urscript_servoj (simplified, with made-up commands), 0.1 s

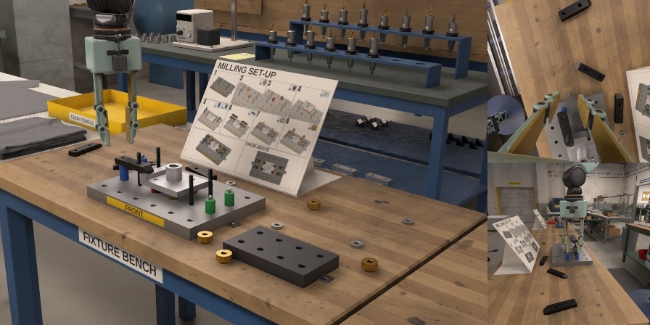R joints -17 45 91 -1 45 -51, 843 241 976, -1 -1 -100, 93 -37 0, 48. Torso joints 159. Camera -124 -1056 1436, 70 63 -32, 67 -74 1
servoj([-0.2911, 0.7795, 1.5843, -0.0123, 0.7861, -0.8951])
rq_move(185)
set_torso([0.159])

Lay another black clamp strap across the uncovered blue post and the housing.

servoj([-0.3331, 0.8114, 1.5129, -0.0029, 0.8196, -0.7025])
